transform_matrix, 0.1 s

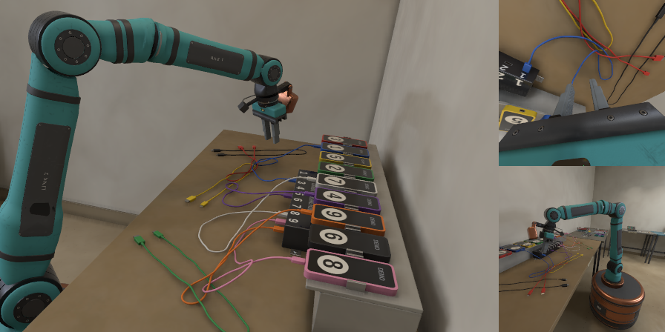R 668 416 123, 23 16 -96, -58 81 -1, 30. Camera 495 -807 513, 8 92 -37, 99 -5 10
matrix: -0.778 -0.584 0.229 0.668 -0.562 0.812 0.159 0.416 -0.279 -0.005 -0.960 0.123; gripper: 0.030

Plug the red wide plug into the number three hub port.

matrix: -0.557 -0.817 0.153 0.645 -0.785 0.577 0.227 0.477 -0.273 0.006 -0.962 0.122
